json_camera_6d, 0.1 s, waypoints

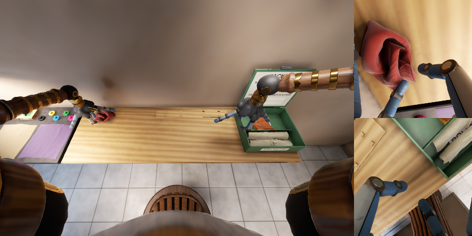R 367 25 780, 0 55 83, 0 83 -55, 39, tips 0 -29 179, 146 0 157, 0 30 179, -146 0 158. L -602 6 993, -3 52 85, 50 75 -44, 34, tips 0 27 179, 142 0 161, 0 -27 179, -145 0 158. Base. Head 0 56. Camera 871, 0 -56 -83
{"right": {"position": [0.367, 0.025, 0.780], "rotation": [1.000, -0.003, -0.001, 0.002, 0.833, -0.553], "gripper": 0.039, "thumb": [0.000, -0.029, 0.179], "index": [0.146, 0.000, 0.157], "middle": [0.000, 0.030, 0.179], "ring": [-0.146, 0.000, 0.158]}, "left": {"position": [-0.602, 0.006, 0.993], "rotation": [0.864, -0.418, 0.279, 0.502, 0.746, -0.438], "gripper": 0.034, "thumb": [0.000, 0.027, 0.179], "index": [0.142, 0.000, 0.161], "middle": [0.000, -0.027, 0.179], "ring": [-0.145, 0.000, 0.158]}, "base": [0.000, 0.000, 0.000], "head": [-0.001, 0.978]}

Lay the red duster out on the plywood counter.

{"right": {"position": [0.367, 0.025, 0.780], "rotation": [1.000, -0.003, -0.001, 0.002, 0.833, -0.553], "gripper": 0.039, "thumb": [0.000, -0.029, 0.179], "index": [0.147, 0.000, 0.157], "middle": [0.000, 0.030, 0.179], "ring": [-0.145, 0.000, 0.158]}, "left": {"position": [-0.602, 0.011, 1.000], "rotation": [0.863, -0.420, 0.280, 0.504, 0.745, -0.437], "gripper": 0.034, "thumb": [0.000, 0.027, 0.179], "index": [0.146, 0.000, 0.158], "middle": [0.000, -0.026, 0.179], "ring": [-0.146, 0.000, 0.157]}, "base": [0.000, 0.000, 0.000], "head": [0.006, 0.976]}
